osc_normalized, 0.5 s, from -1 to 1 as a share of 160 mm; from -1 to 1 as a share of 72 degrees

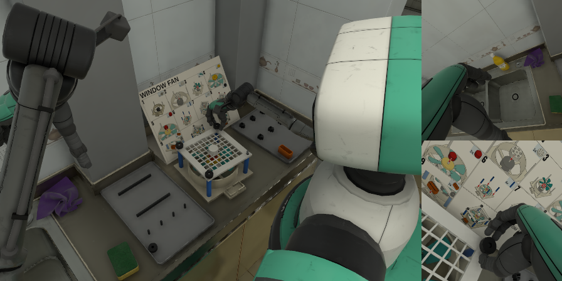R 499 -486 909, 0 -1 -100, 95 -30 0, 30, tips 15 24 124, 24 69 125, 6 69 125, -9 40 63, -21 39 56. L 424 172 1387, 0 0 -100, -100 0 0, 96, tips 15 12 123, 21 -106 124, 4 -106 125, -13 -107 122, -28 -104 102. Base. Camera 59 356 1719, 35 -64 -69, -87 -49 1

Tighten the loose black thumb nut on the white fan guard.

[-0.001, -0.001, -0.002, -0.006, 0.000, 0.637, 0.57, -0.002, 0.025, 0.000, 0.000, -0.036, 0.000, 0.000, -0.026, 0.000, -0.006, -0.002, 0.012, -0.003, 0.009, 0.022, 0.000, 0.000, 0.000, 0.000, 0.000, 0.000, -1.00, 0.000, 0.000, 0.000, 0.000, 0.000, 0.000, 0.000, 0.000, 0.000, 0.000, 0.000, 0.000, 0.000, 0.000, 0.000, 0.000, 0.000, 0.000]
